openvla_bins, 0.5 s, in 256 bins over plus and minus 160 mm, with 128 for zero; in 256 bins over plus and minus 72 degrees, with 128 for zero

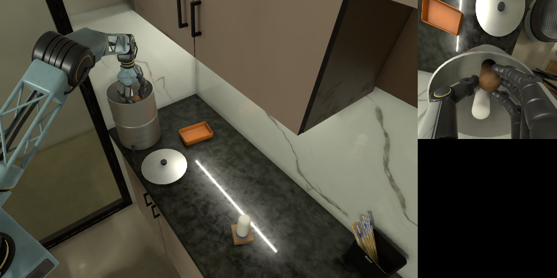R -358 -205 1366, -1 69 72, -69 52 -51, 42, tips 0 -28 176, 30 17 176, 0 37 178, -30 16 176. Camera 1141, 1 -70 -72

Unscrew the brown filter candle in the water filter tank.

128 123 123 128 128 128 78 128 107 135 128 136 130 128 140 131 128 135 130
